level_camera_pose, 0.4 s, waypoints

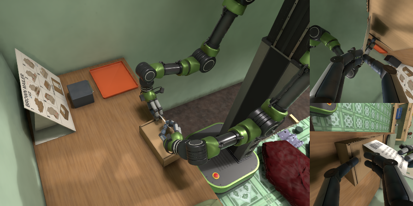R 57 929 708, 40 67 -63, 35 -75 -56, 12, tips 0 -15 145, 12 14 147, -12 14 147. L 100 860 612, -14 30 94, -79 54 -29, 0, tips 0 10 144, 12 -4 146, -12 -4 146. Base. Camera 1019, 4 76 65, 100 -5 0
R514732427540567437535425444012t500500500i500500500m500500500 L525715403486530594421554471000t500500500i500500500m500500500 B500500500

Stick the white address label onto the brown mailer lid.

R514734427540567437535425443025t500486503i500501500 L521719401486530594421554471000t500496499i500503499m500504499
